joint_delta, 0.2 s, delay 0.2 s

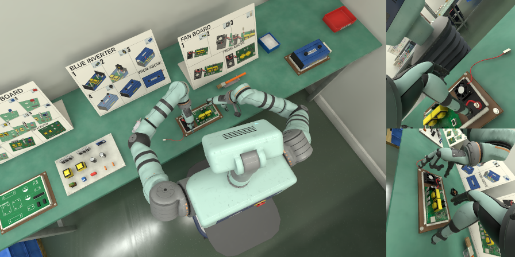R joints 28 45 -27 130 79 -94 37, 393 -133 86, 0 0 -100, 65 76 0, 81, tips 13 -10 103, 18 89 104, 3 90 105. L joints 65 21 -56 80 147 -137 -52, 387 27 57, 0 1 -100, 100 9 0, 60, tips 13 10 103, 13 -88 104, 5 -36 63. Torso joints 256. Base. Camera 3 156 1177, 29 -12 -95, -40 -91 -1

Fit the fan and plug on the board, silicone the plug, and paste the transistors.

L439544564578425585542470t500480487i499522488m500500500 B500500500
